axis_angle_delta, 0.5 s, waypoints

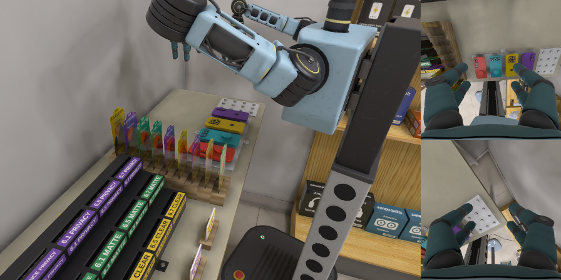R 511 -339 186, 0 0 -100, -27 -96 0, 59, tips 18 -38 131, 19 38 131, -19 38 131, -19 -37 131. L 432 121 323, 0 -1 -100, 20 -98 1, 75, tips 19 45 131, 19 -46 131, -19 -46 131, -19 46 131. Base. Camera -91 840 568, 43 -73 -53, -84 -54 7

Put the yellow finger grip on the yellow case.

right position: 0.0 0.0 0.0; rotation: -0.89 -0.44 0.06 0.1; gripper: 6.0; thumb: 0.0 0.0 0.0; index: 0.0 0.0 0.0; middle: 0.0 0.0 0.0; ring: 0.0 0.0 0.0
left position: 0.5 19.1 -2.5; rotation: 0.02 0.00 1.00 25.8; gripper: 3.6; thumb: 0.0 -2.0 0.0; index: 0.0 1.9 0.0; middle: 0.0 1.9 0.0; ring: 0.0 -1.9 0.0
base: 0.0 0.0 0.0
